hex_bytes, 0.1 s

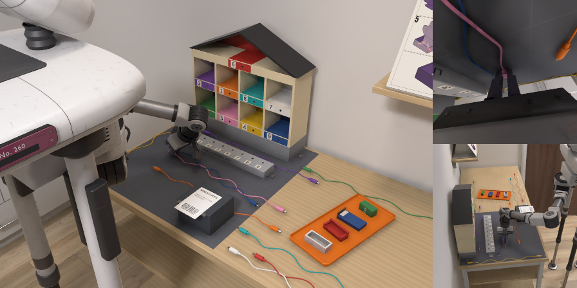R -162 849 1300, -42 81 40, -70 0 -72, 11. Base. Camera 865, -1 53 85, 100 2 0

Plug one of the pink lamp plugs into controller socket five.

800800800800800800FFF800800800
